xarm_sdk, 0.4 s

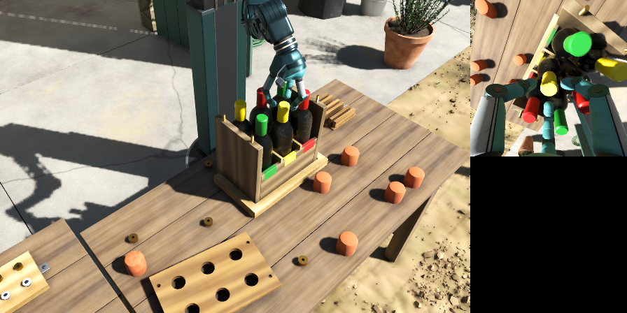R 505 -244 328, 2 0 -100, -100 -3 -2, 47, tips 0 -32 152, 28 16 152, -27 16 153. Base. Camera 1115 -932 1037, -54 44 -72, 64 77 0
arm.set_servo_cartesian([505.5, -244.4, 328.3, -179.0, -0.3, -88.1])
arm.set_gripper_position(272)
arm.move_thumb(0.0, -32.0, 152.1)
arm.move_index(27.9, 16.1, 152.1)
arm.move_middle(-27.2, 15.7, 152.5)
base.move(0.0, 0.0, 0.0)

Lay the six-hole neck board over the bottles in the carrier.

arm.set_servo_cartesian([495.8, -210.3, 352.6, -176.9, -3.1, -79.2])
arm.set_gripper_position(241)
arm.move_thumb(0.0, -30.2, 152.0)
arm.move_index(26.0, 15.6, 152.1)
arm.move_middle(-24.3, 14.2, 152.5)
